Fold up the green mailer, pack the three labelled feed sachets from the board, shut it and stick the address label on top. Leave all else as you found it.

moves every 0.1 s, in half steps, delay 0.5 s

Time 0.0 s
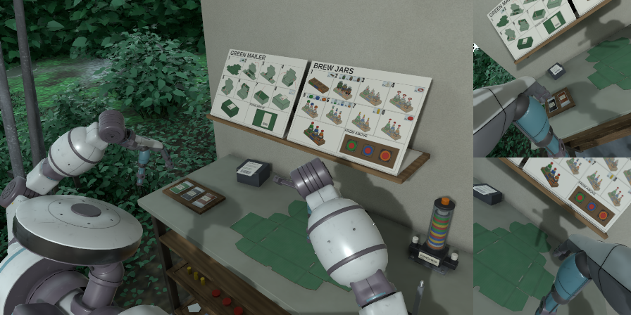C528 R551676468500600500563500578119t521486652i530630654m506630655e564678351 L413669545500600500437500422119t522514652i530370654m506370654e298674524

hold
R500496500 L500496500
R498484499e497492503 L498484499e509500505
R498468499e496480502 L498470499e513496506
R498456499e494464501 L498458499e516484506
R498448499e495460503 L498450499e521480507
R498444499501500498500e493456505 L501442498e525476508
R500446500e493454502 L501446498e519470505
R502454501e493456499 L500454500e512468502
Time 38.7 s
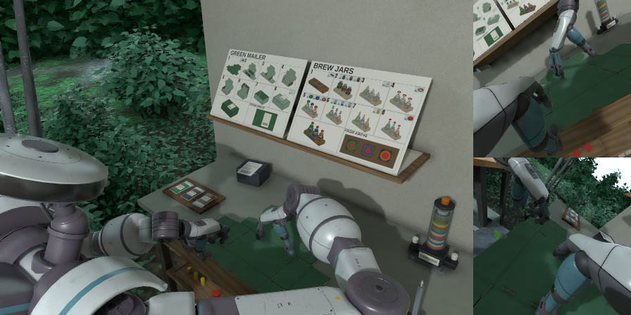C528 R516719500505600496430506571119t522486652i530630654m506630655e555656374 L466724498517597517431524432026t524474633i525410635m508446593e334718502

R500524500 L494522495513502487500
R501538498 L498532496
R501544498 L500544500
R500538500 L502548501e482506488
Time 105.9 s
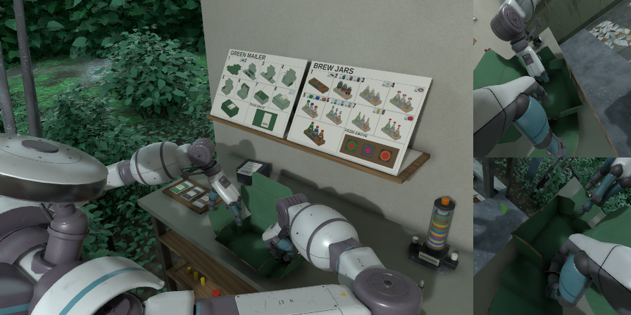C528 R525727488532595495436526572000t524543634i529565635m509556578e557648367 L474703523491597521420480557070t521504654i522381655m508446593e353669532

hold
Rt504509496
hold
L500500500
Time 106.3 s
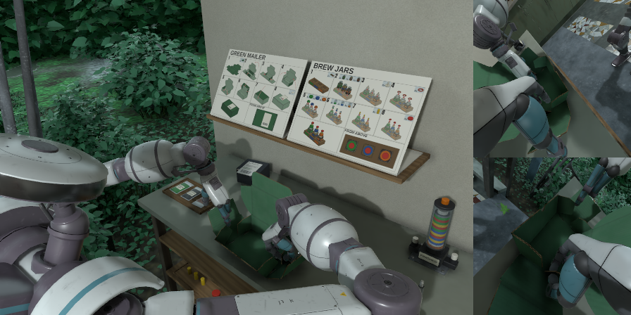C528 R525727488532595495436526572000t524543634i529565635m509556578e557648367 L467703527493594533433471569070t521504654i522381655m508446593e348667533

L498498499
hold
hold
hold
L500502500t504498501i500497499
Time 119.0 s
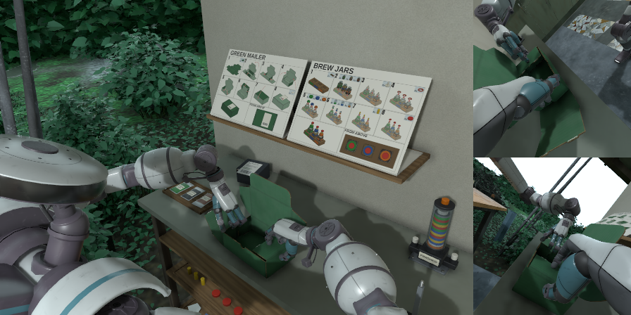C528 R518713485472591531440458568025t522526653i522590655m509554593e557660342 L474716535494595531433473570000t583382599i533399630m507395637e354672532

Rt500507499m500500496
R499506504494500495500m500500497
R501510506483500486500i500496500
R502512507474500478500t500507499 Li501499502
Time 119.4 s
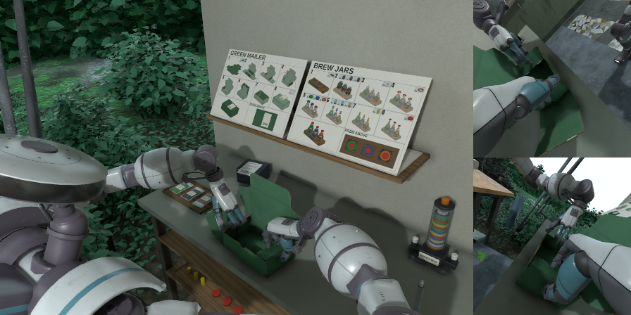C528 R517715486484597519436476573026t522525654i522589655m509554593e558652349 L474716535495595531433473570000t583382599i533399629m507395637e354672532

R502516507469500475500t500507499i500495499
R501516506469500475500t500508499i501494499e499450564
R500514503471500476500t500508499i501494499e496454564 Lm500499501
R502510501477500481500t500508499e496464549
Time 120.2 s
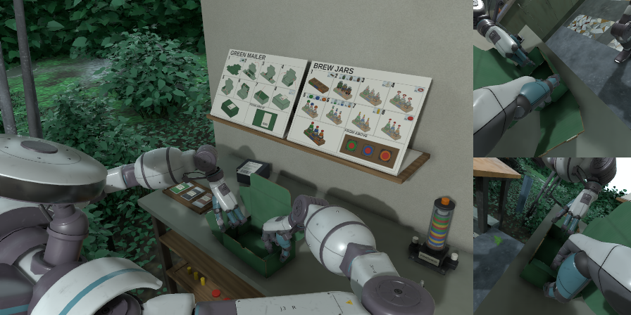C528 R518718485501600498434502575017t522532652i523583654m509554587e558642361 L474716535495595531433473570000t583382599i533399630m507395638e354672531

R505504497t500509498i501489497
Ri502488497m500500499
Rt501509498i502486496
Rt501510498i502485496 Li501500500
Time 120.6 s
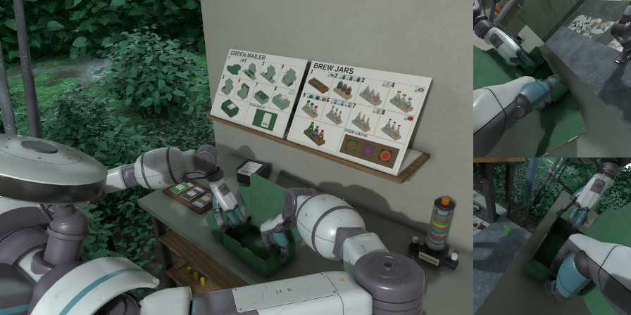C528 R519719484511598487435517574009t522538652i523580654m509554587e558637367 L474716535495595531433473570000t583382599i533399630m507395638e354672532

Rt501511498i502484496m500501499
Rt501512497i502483495
Rt502513496i503481494m500500499
R503504500498500499500t502515496i503480494m500500499
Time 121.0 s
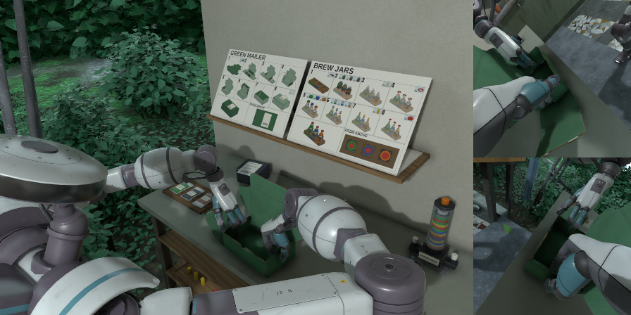C528 R519719484511599487435517574007t522540651i523580654m509554586e558638367 L474716535495595531433473570000t583382599i533400630m507395638e354672532

hold
Rt502516495i504479493m500500499
Rt502517495i504477493m500500499
Rt502518494i504476492
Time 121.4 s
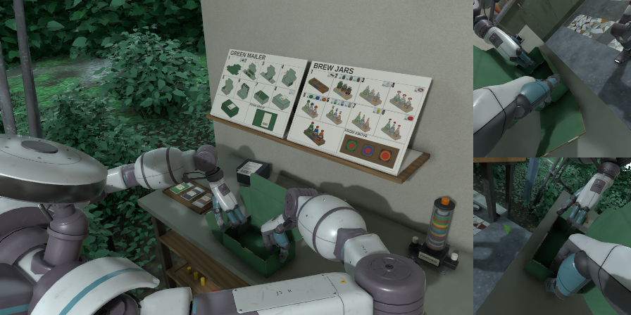C528 R519719484511599487435517574006t522541652i523580654m509555585e558638367 L474716535495595531433473570000t583382599i533400630m507395637e354672532

Rt502519494i503475492m500500499 Li502499501
Rt502521493i504474490
hold
R503504500502500501500t503523492i505472489m500501499
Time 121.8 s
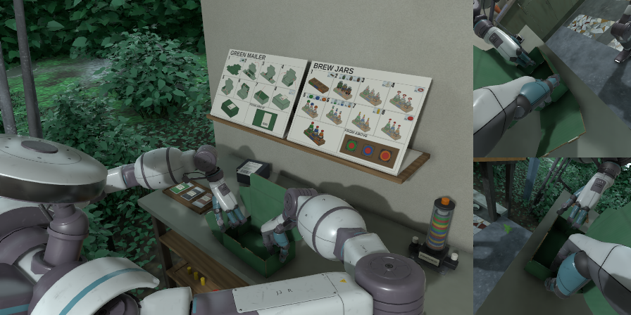C528 R520719484512598487435518574005t522542652i523579654m509555584e558637367 L474716535495595531433473570000t583382599i533400630m507395637e353672532

R505504497512500510500 Li501500501
R508502494522500521500t503525491i505471488m500500499
R509504492528500526500
R509504492530500527500t503526491i505470488m500500499
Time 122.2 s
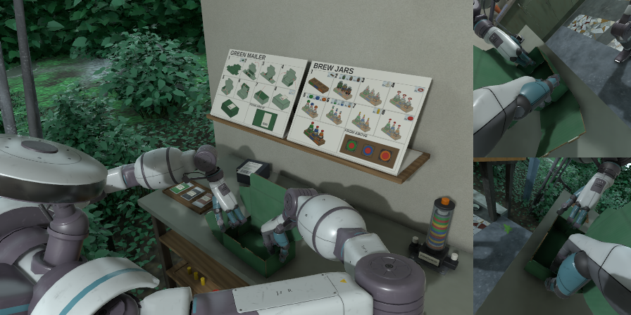C528 R520719484512598487435518574004t522542652i523578654m509555583e558637367 L474716535495595531433473570000t583382599i533399630m507395637e353672532

R508506494531500525500t504525490i506469487e497548438
R507508495530500527500t502525490i502468485m500500499
R505508494530498527500t499527489i496468485m500500499 Lm499498501
R508508496529500524500t505526489
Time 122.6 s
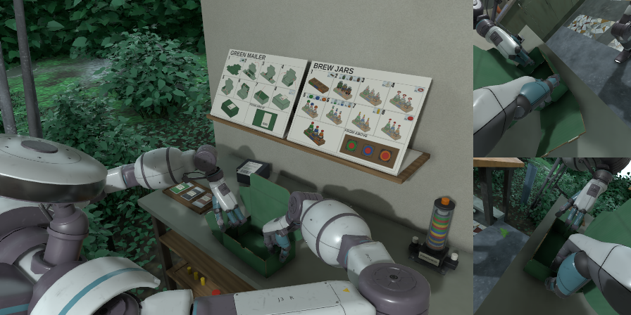C528 R520719484503600497434504575002t522544652i524577654m509555582e559643358 L474716535495595531433473570000t583382599i533400630m507395637e353672532

R507508498520500517500
Rt507526489i506465483m500500499
R502504504 Li501498501
hold
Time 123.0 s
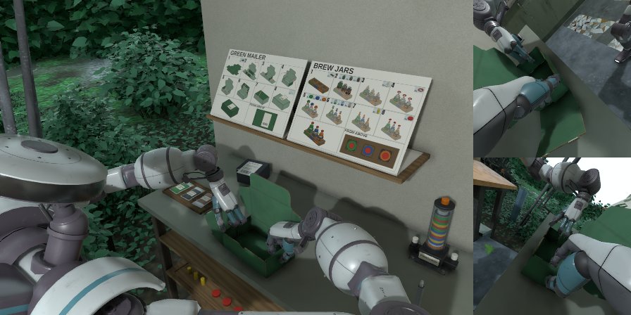C528 R520719483487598515436480574000t522546651i526575654m509555581e558651348 L474716535495595531433473570000t583382599i533400630m507395637e353672531

hold
R503508503498500499500t508524490m500501499
R504512501495500496500
R503516503494500495500
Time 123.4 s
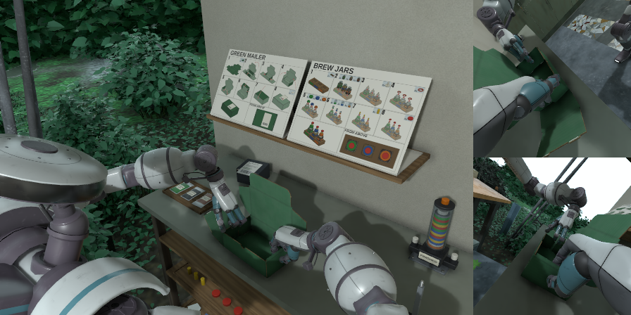C528 R521719482476593527439463570000t521548650i524577655m509555580e557659341 L474716535495595531433473570000t583382599i533400630m507395637e353672531

R503520503492500494500
R500524503488500490500e505480522
R499526504483500486500e507468529 Li501499502
R498528506480500486500t508521492i506464483
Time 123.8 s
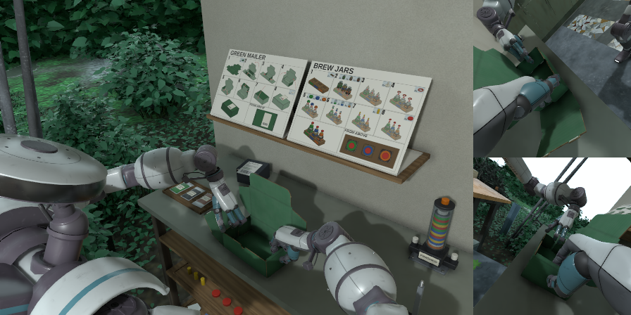C528 R521719482476593527438464570000t521548650i524577655m509556579e557659342 L474716535495595531433473570000t583382599i533400630m507395637e353672531

R498532506480500486500t504524490i505467485
R499532504488500490500
R499532504494500495500 Li502498501
hold
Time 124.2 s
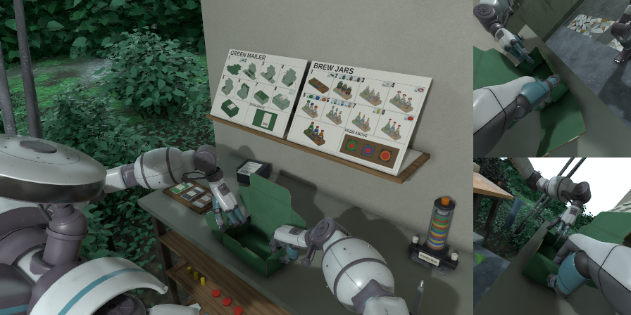C528 R521720482483596520436473572000t521550649i525576654m509556578e558653346 L474716535494595532433473569000t583382599i533400630m507395637e354672532

hold
R497534503t503518493i502475489
R497536503t502512496i501481492 Li502498500
R499540504494500498500t502508498i502484494 Lm500499500
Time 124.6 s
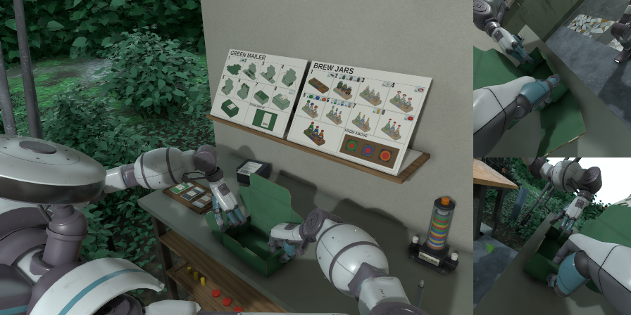C528 R521720482490599512435485574000t522551649i526573654m509556578e558649350 L474716535494595531433473569000t583382599i533400630m507395638e354672532

R501544506491500495500t502506499i502487496 Li502498500
R499542504491498495500t502505499i502490497
R500544503493498496500t501505499i501492498 Li502498501
Rt501505499i501493498
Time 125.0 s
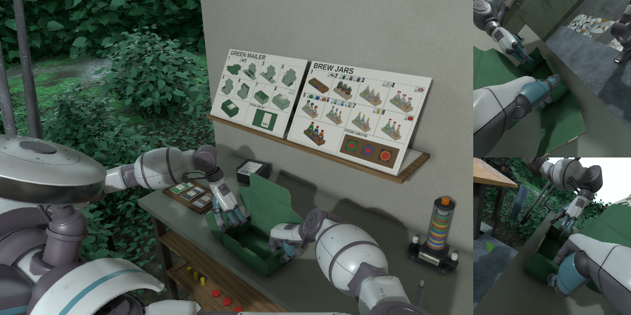C528 R521720482491599512435485575000t521551648i524573653m509556578e558649350 L474716535494595532433473569000t583382599i533400630m507394638e354672532

R502536501t501505499
R503524500494500501500i501495499
R503512500t501505499 Lm500500501
R502510501t501506499i501494499 Li502499502
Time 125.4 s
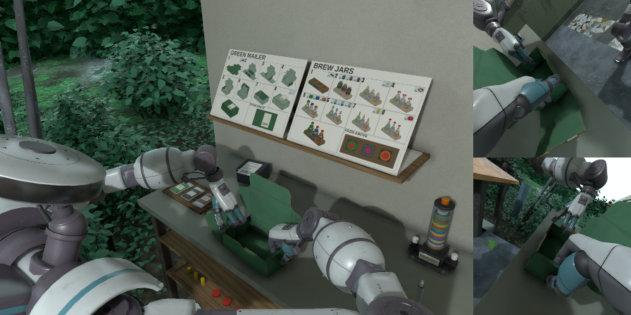C528 R521722483494599509434489575000t521547650i525572653m509557576e559648352 L474716535494595532433473569000t583382599i533399629m507394637e354672532

hold
Ri501493498
Rt501507498 Li501499501
L500510503
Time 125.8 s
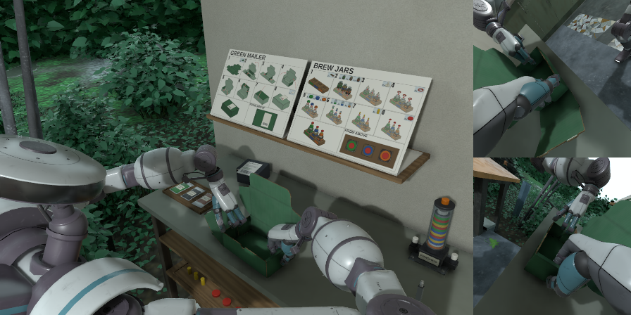C528 R521722483495600508434491575000t521547651i525572653m509557576e559648352 L474716535494595531433473569000t583382599i533399629m507395637e354672532

L504478498502500504500m499498501
L510442490497500500500e512472507
L527428473486502491500i499500500m499500500
R501512498 L543440458476502485500i499501499m500501499
L554456451468504482500i499501499
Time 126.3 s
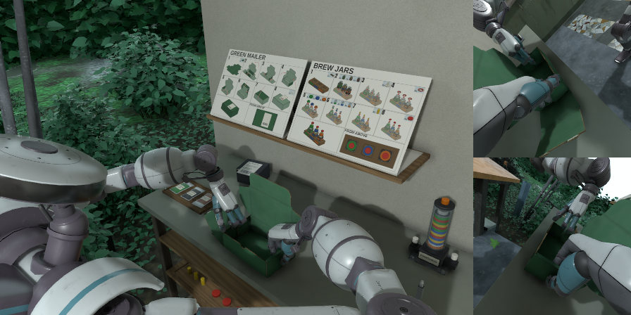C528 R521722483495600507434491575000t521547651i525572653m509556577e559648353 L474716535494595531433473569000t583382599i534399630m507395638e354672532

L554460454470504480500
L534476471480502486500
hold
L503502500
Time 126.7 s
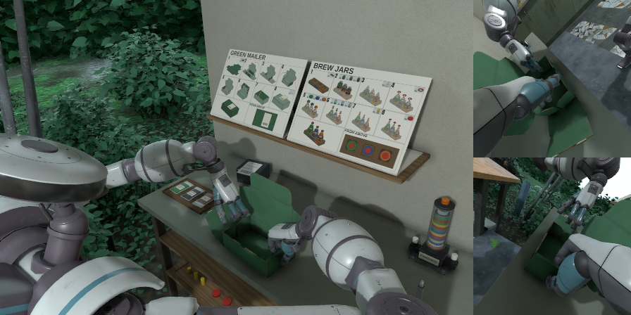C528 R521722483495600507434492575000t522547652i525572653m509556577e559648353 L477705531498597525433480571000t583382599i534399631m506394638e356668532

hold
hold
hold
hold
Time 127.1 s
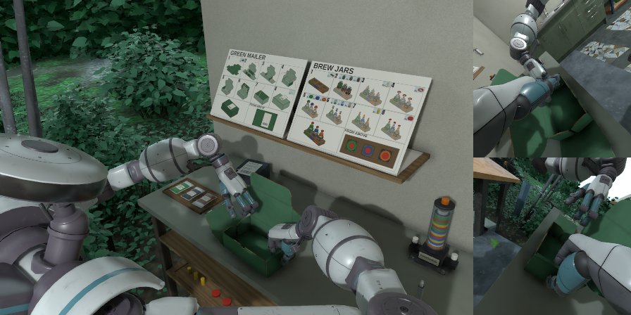C528 R521722483495600507434491575000t522547652i525572653m509556577e559648353 L486698522509599509433500574000t583382599i533399630m506395637e361672531

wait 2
Lt503503502i500499503m500501500
Lt514527518i497493514m500511496
Lt507564541i493483522m500533484
Lt472596550i492480518m501543469
Lt429602535i492485509m502534467
Lt440564515i495494502m502516477
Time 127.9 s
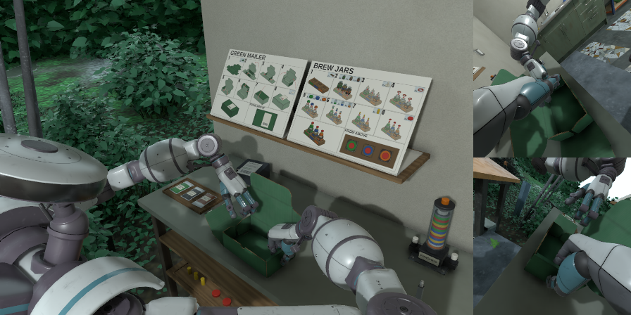C528 R521722483495600507434492575000t522547652i525572653m509556577e559648353 L486698522509599509433500574000t583382599i533399630m506395637e361672531

Lt460534498i497495499
Lt486514496m500503493
Lt492507497m500502495
hold
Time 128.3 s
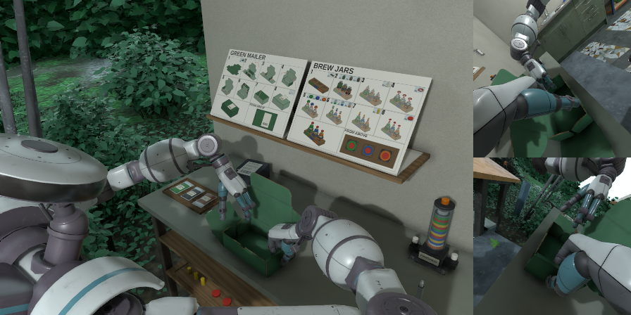C528 R521722483495600507434492575000t522547652i525572653m509556577e559648353 L486698522509599509433500574035t578462648i526378653m507435613e361672531

Lt498501500
hold
hold
hold
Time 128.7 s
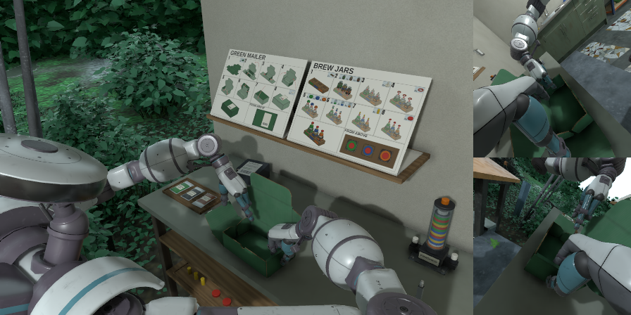C528 R521722483495600507434491575000t522547652i525572653m509556577e559648353 L486698522509599509433500574085t523513652i522371653m508445594e361672531

hold
hold
hold
hold
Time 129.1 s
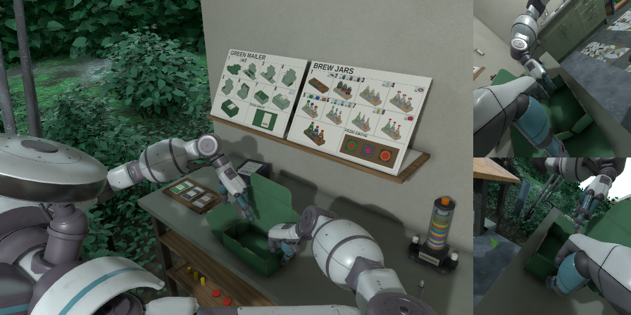C528 R521722483495600507434492575000t522547652i525572653m509556577e559648353 L486698522509599509433500574086t521514652i522371653m508445593e361672531

hold
hold
hold
hold
hold
hold
hold
hold
hold
L502502501
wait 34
L471502535487500494500t501493501i500510502
L441502571472502487500t501489501i500513502e434518495
L422504594463502482500t500488501i500514501e424522492
L422506594463502482500t500489500i500511500
L426518589467502486500t500490500i500510500
L430528585472502487500t500489500i500510500
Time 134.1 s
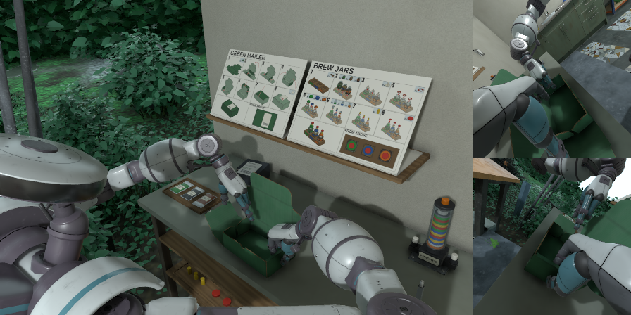C528 R521722483495600507434491575000t522547651i525572653m509556577e559648353 L486698522510599508433500574085t521513652i522371653m508445593e359673531

L433538577476502488500t500489500i500511500e475520490
L438544568479502491500t500489500i500511500e484516492
L452550551484502492500t500489500i500511500e491518492
L465556536488502493500t500490500i501510500
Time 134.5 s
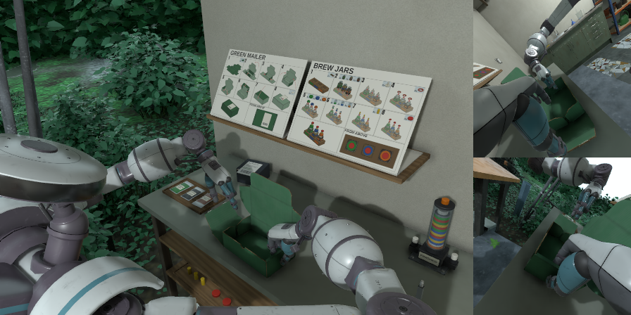C528 R521722483495600507434492575000t522546652i525572653m509556577e559648353 L473698537520597487435523573063t522500653i522388654m508445593e348676530

L475558524492500494500t499490500i500505500
L483556514495500496500t500497500i500501500
L497550500t501494499i501509499m500500498
L511538486t500501500i500501500m500500499
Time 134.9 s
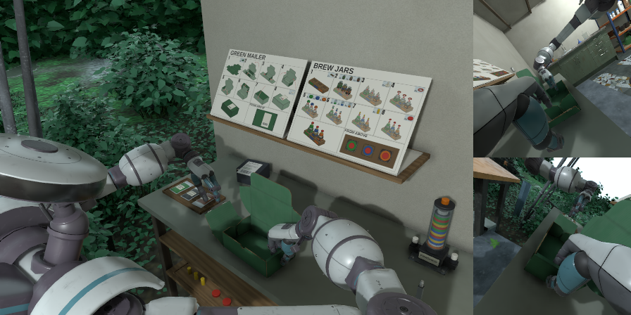C528 R521722483495600507434492575000t522547652i525572653m509556577e559648353 L459704552529591470439542568043t522486653i522401654m508445593e342681527

L527518470t500498500i500501500m500500501
L536500462500500500500t500491499i501507499m500500499
L539490459t501480496i502520496m500500496e504502498
L537486458t500501500i500498500m500500501e503500500
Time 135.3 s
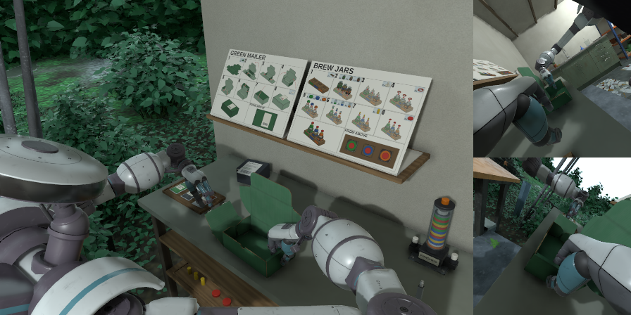C528 R521722483495600507434492575000t522547652i525572653m509556577e559648353 L453715557533587463442550565028t521475653i522409655m508446593e341686525

L536478460m500500502e504500501
L535474461498500499500i498486502e510504500
L536472462497500497500e508502499
L536474462i499498501
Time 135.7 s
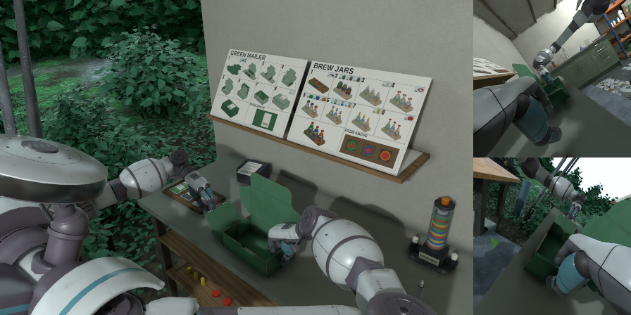C528 R521722483495600507434492575000t522547651i525572653m509556577e559648353 L457719552533587463442550565022t522472653i523414654m509446592e343690524

L537480461497500497500
L539482459497500497500
L538488457497500497500
L540494455e515506497
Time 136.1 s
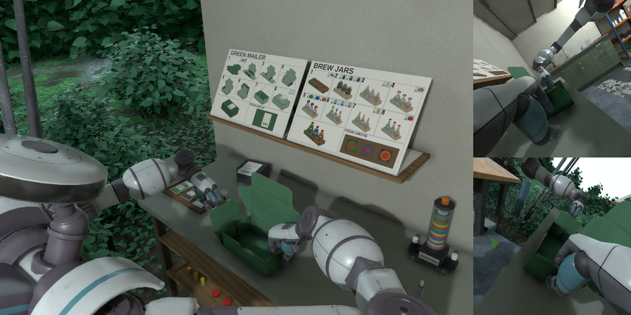C528 R521722483495600507434492575000t522547651i525572653m509556577e559648353 L465715544533587463442550565022t522471653i523413654m509446593e344690524

L539498459
L536498462
L530502467i500500499
L527506470
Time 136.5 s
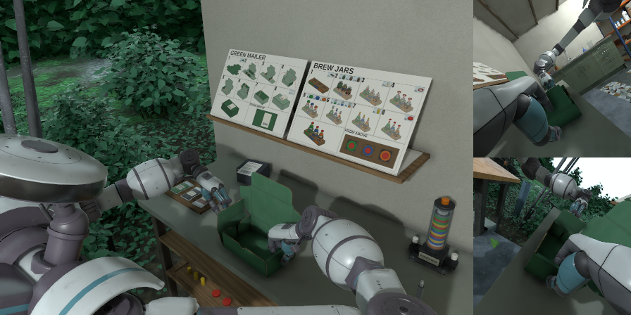C528 R521722483495600507434492575000t522547652i525572653m509556577e559648353 L472710535535586461443552564024t522473653i522411655m509446593e347691523

L525516476503500503500i500498500
L521522478508500506500
L518524481515500513500
L514522486523498522500e513466519
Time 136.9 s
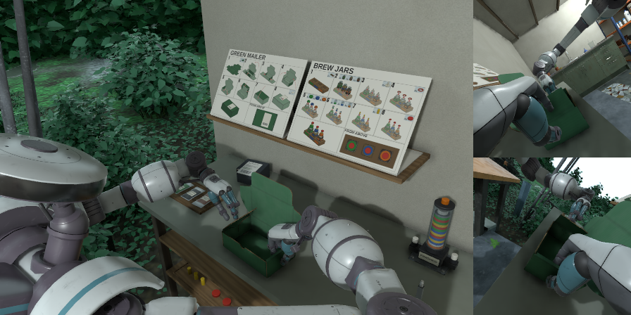C528 R521722483495600507434492575000t522547652i525572653m509556577e559648353 L480709527535585461443553564023t522473653i522412655m509446593e350692523

L513520490528498526500e516454524
L510518490529500524500t500494499i500505499m500500499
L507512495519500515500m500500497
L504508498508500506500t500493500m500500496
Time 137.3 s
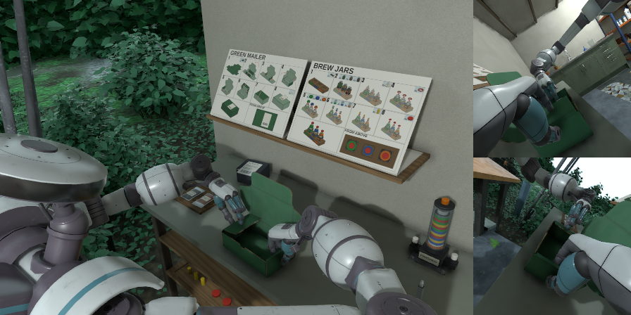C528 R521722483495600507434492575000t522547652i525572653m509556577e559648353 L485711521533587463443550565024t522473653i522412654m509446593e353693522

Li500502500m500500496
Lm500500497
Lt500493499i500503500m500500498
L503508500503500505500t501492499i501504500
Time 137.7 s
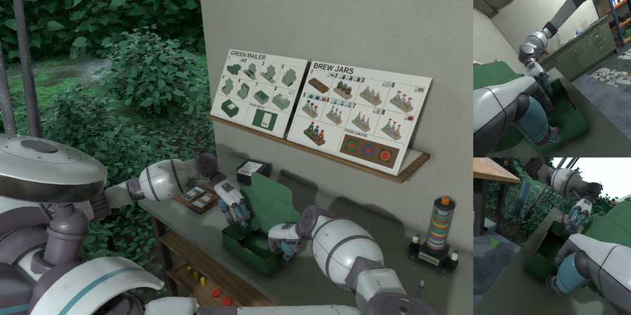C528 R521722483495600507434492575000t522547652i525572653m509556577e559648353 L486715520519596479436528571025t522474653i522412654m509446592e357686526

L507512501514500514500i501505499
L509516502525500523500t501492499i501506499
L507516501528500526500t500489498i501509498
L506516499529500524500t500489498
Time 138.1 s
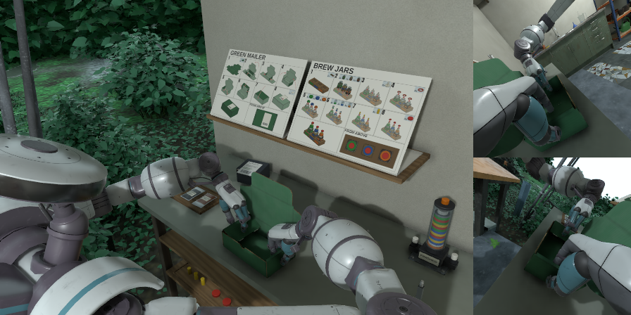C528 R521722483495600507434492575000t522547652i525572653m509556577e559648353 L486715520516597483435524572023t521473653i522414654m509445587e357684527

L503514500528500523500t500489498i501507499
L502512501522500521500t500489498i501507499
L500508503514500514500t500488498i501507499m500500499
L499506504t500488497i501508498
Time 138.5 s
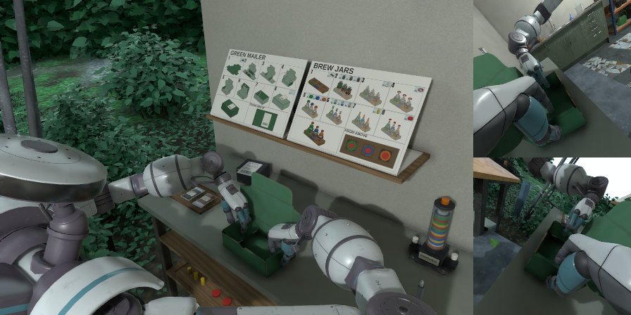C528 R521722483495600507434492575000t522547652i525572653m509556577e559648353 L486717520507599492433511574019t522470653i523416654m509446587e361681528

L498504506t500487497i501509498
L498504506t500486497i501511497m500500499
L498504506t501487497i502513497
Lt501486496i502515495
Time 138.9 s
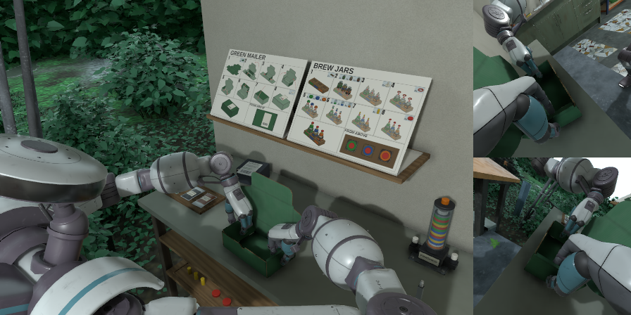C528 R521722483495600507434492575000t522547652i525572653m509556577e559648353 L486719521491599510434486573010t522464652i524422653m509446587e367675530

Lt501486496i503517495m500500499
Lt501485495i503518494
L499504504t501484495i503519494
hold
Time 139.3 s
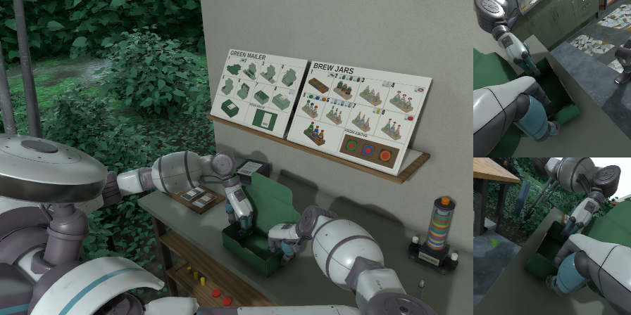C528 R521722483495600507434492575000t522547652i525572653m509556577e559648353 L485719522488598513434483573006t522460652i524422654m509446585e368674530

Lt501483495i503521493m500500499
L500504503502500501500t502482494i504522492
Lt502481494i504523492m500500499
Lt502480493i504524491
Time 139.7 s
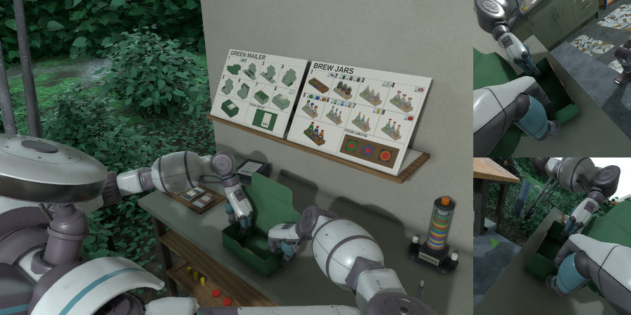C528 R521722483495600507434492575000t522547652i525572653m509556577e559648353 L485719522488598513434483573005t522459652i524423654m509446584e368674530

hold
Lt502478493i504525491m500499499
Lt503477492i505526490m500499498
Lt503476492i505527490
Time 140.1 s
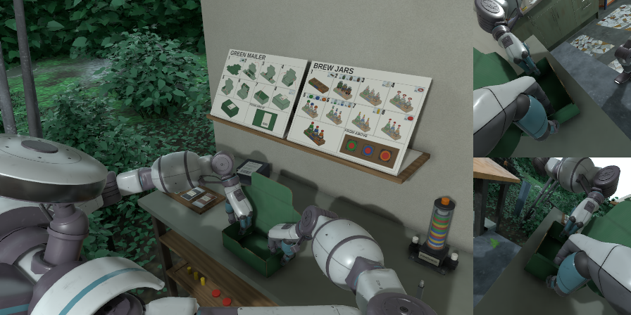C528 R521722483495600507434492575000t522547652i525572653m509556577e559648353 L485719522488598513434482573004t522458652i524423654m509445584e368674530

Lt503476491i505529489
Lt502475491i504530488
L499504504494502495500
L496504507481502485500t503473490i505531487m500500499e471516497
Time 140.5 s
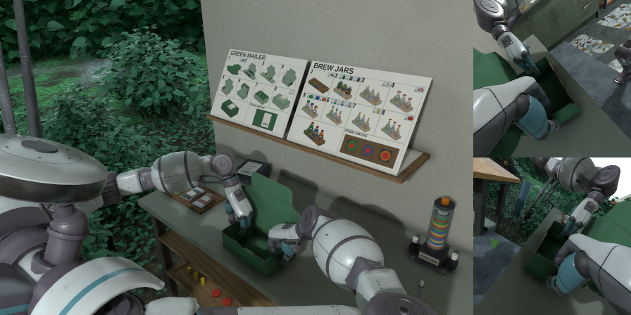C528 R521722483495600507434492575000t522547652i525572653m509556577e559648353 L485719522488598513434482573003t522458652i524423654m509445583e368674530

L494504511474500478500
L492506509471500476500t503471488i504533485m500500499
L492506506469500475500t502471488i502535483m500500499
L495506506469502475500
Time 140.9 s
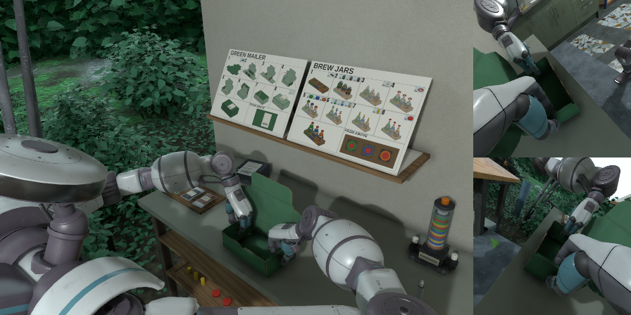C528 R521722483495600507434492575000t522547652i525572653m509556577e559648353 L485719522488598513434482573003t522457652i524423654m509445581e368674530

L496508507469502475500t504472488i505536483m500500499
L498508509469500472500
L499508507475500477500e480536483
L500506503486500489500
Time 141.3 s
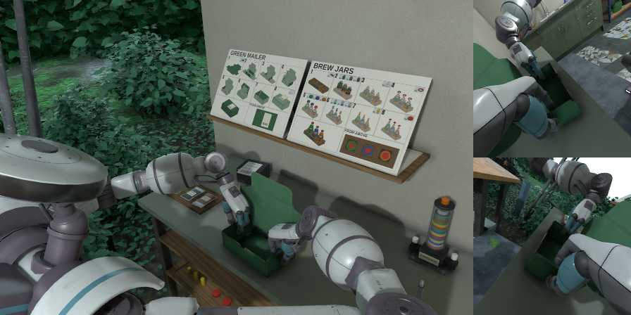C528 R521722483495600507434492575000t522547652i525572653m509556577e559648353 L485719523502600498433502574000t524455651i529424655m509445580e361678529

Lt505475490i507538482
L504504498
hold
L503506500500500500500
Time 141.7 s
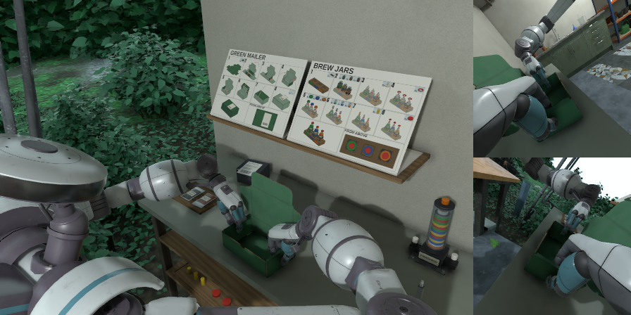C528 R521722483495600507434492575000t522547652i525572653m509556577e559648353 L484719523520596478436530571000t522453650i524424655m509445579e355688525

L502510501503500503500
L502514501505500504500
L503518500506500505500t505477491
L503522500508500509500i506537482
